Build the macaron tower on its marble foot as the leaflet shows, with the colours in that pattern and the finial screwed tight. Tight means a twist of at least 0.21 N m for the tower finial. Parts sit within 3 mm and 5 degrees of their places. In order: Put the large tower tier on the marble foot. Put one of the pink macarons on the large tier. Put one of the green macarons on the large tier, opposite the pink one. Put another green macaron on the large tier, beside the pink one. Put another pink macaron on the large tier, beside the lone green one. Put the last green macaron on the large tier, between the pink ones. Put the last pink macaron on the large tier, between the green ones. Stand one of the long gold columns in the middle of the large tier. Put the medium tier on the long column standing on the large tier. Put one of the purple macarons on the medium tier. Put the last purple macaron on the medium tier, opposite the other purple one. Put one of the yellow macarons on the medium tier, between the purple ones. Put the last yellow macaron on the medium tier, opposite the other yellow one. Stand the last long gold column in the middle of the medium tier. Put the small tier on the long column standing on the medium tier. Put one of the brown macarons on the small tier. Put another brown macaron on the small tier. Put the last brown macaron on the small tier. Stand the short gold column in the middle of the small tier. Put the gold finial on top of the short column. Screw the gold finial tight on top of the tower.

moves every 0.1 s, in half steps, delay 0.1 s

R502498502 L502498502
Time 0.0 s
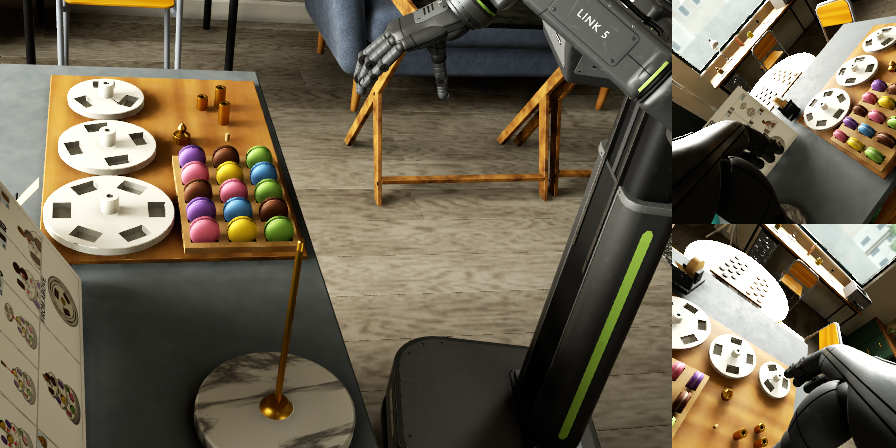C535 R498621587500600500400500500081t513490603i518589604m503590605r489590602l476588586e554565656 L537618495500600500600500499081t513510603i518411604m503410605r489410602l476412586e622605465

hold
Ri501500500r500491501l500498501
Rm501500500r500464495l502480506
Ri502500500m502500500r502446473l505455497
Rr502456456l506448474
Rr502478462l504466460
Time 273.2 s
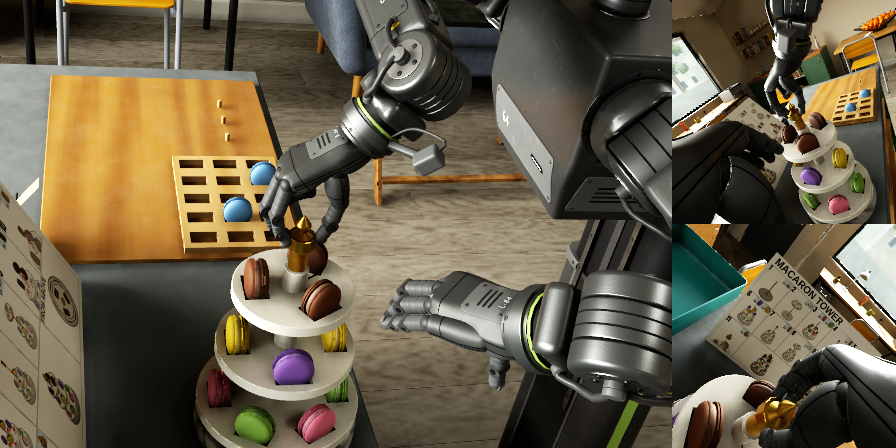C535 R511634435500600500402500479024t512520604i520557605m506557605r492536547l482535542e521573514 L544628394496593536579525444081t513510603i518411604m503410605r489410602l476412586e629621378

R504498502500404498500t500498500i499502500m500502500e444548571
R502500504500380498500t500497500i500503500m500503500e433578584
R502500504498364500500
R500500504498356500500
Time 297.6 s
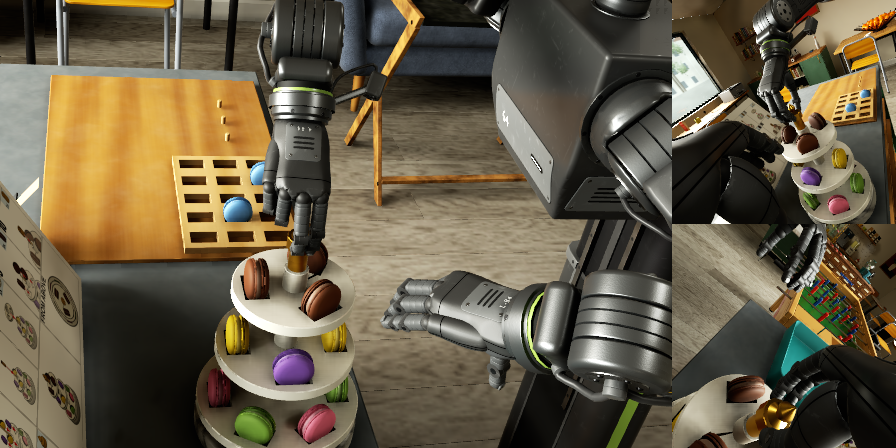C535 R511635435499600501501501400022t513521604i520555605m506556605r492533549l482533544e511578531 L544628394496593536579525444081t513510603i518411604m503410605r489410602l476412586e629621378

R502498504498626500500r499501499e528472460
R502498504496628502500e507524450
R502496502496628504500e496558438
R502496502498624504500
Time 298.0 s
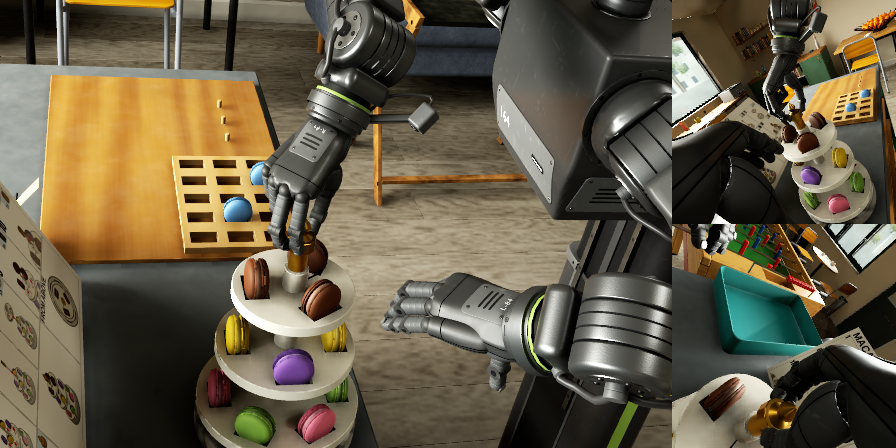C535 R511635435501600501437502422022t512521604i520555605m506556605r491535548l482534543e517569526 L544628394496593536579525444081t513510603i518411604m503410605r489410602l476412586e629621378

R502496502498612502500
R502496502500588502500t503515496r500501499l500501499e538498432
R502496504500554502500
R502496504
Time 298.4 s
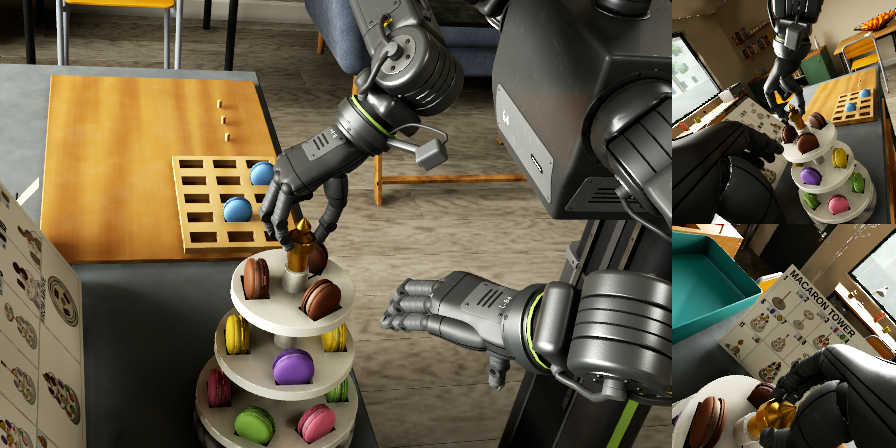C535 R510635435500600499404500474022t512521604i520555605m506556605r491535548l482534543e519574516 L544628394496593536579525444081t513510603i518411604m503410605r489410602l476412586e629621378

R502496504500510500500
Rt502510498i499496499m499494498r500501500
hold
Rt501508498i499497499m500496498
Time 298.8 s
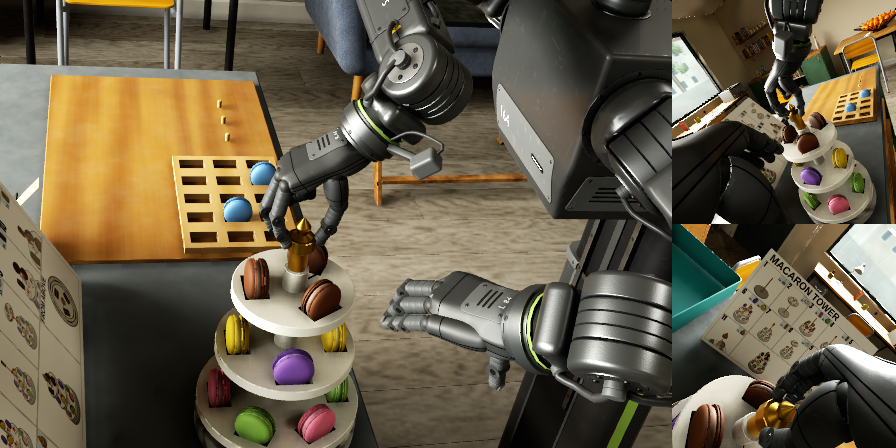C535 R510635435499600499401499485022t513521604i520555605m506556605r491536547l482535543e521573513 L544628394496593536579525444081t513510603i518411604m503410605r489410602l476412586e629621378

R504498502500496500500t501503500i500499500m500498500r500499500
R504498502500488500500t500500499i500501500m501500500r500499500
R504498502500464500500t500499500m500501500
R504500504500438500500t500498500i500502500m500502500e463522546
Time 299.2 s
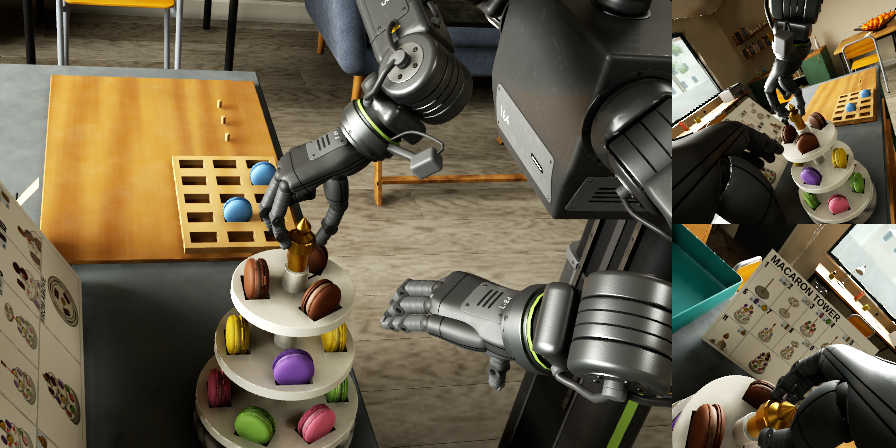C535 R510634435500600500401500483024t513520605i520556605m505557606r492535547l482535543e521573513 L544628394496593536579525444081t513510603i518411604m503410605r489410602l476412586e629621378

R504500504500412500500t500498500i500502500m500502500e448540565
R502498504500396500500t500496500i500505500m500505500r500500501l500500501e439562577
R500498504500386500500t500497500m500505499l500499501
R500498504500382500500r500499505l500499503
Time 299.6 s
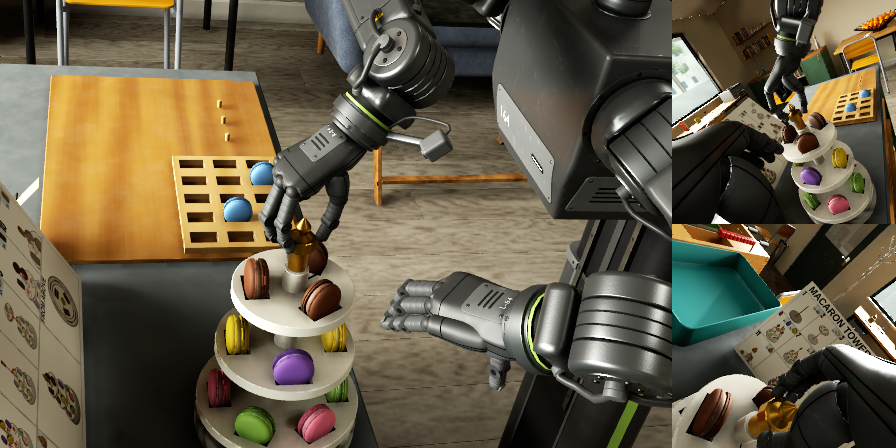C535 R511635435500600500416500445030t513517604i520559605m505560606r492535547l482535543e514578522 L544628394496593536579525444081t513510603i518411604m503410605r489410602l476412586e629621378

R500498504498380500500m500501500r500499504l501498505
R502500504498380500500i500501500
R500498502498380500500r500500502l500500503
R500498502498378498500t500501500l500500501e488574493
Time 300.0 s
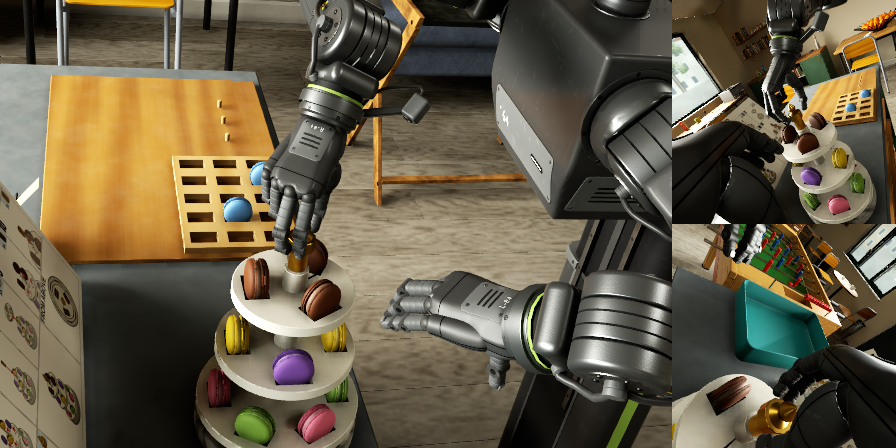C535 R511635435500600501467501406035t513515604i520562605m505563605r492534552l482533547e508588532 L544628394496593536579525444081t513510603i518411604m503410605r489410602l476412586e629621378

R500498502498378498500r500500502l500500502e498568470
R502500502496378498500e509544454
R502500502496382498500r500500502e520512437
R504498502496392498500e526492425
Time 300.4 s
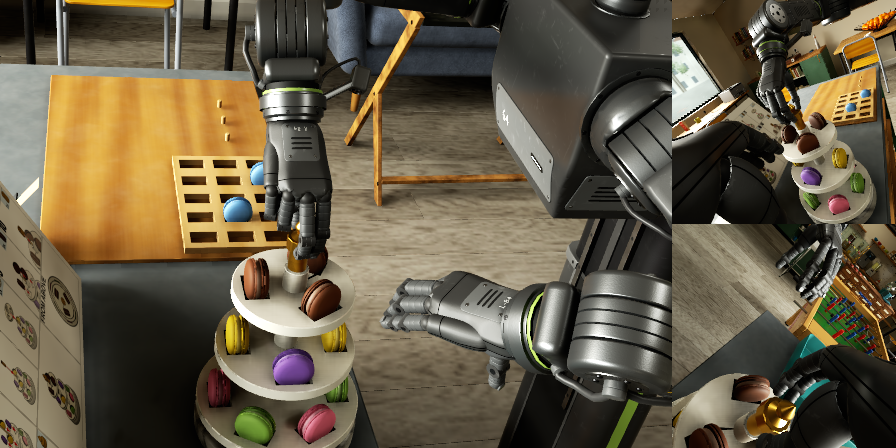C535 R510635435500600502533502405034t513516604i520563605m505563606r492534554l482533549e506598530 L544628394496593536579525444081t513510603i518411604m503410605r489410602l476412586e629621378

R504494500496422500500
hold
R502498502498482500500e509492481
hold
